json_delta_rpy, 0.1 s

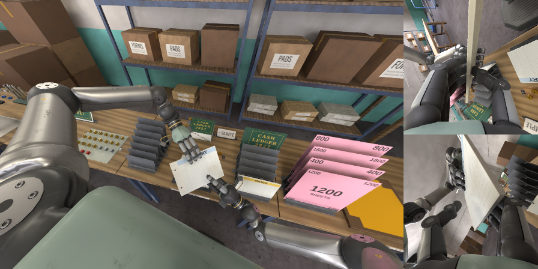R 367 109 258, 13 90 41, 43 32 -84, 35, tips 0 -27 145, 23 25 147, 0 26 147, -23 26 147. L 396 193 320, -38 -72 -58, 40 44 -80, 0, tips 0 8 143, 23 -9 147, 0 -9 146, -23 -10 146. Base. Camera 127 35 819, 60 27 -75, 41 -91 0

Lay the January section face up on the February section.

{"right": {"position": {"x": 0.2, "y": 0.0, "z": 1.0}}, "left": {"position": {"x": -0.4, "y": -0.3, "z": 0.2}, "thumb": {"thumb_x": 0.0, "thumb_y": 1.0, "thumb_z": 1.4}}}
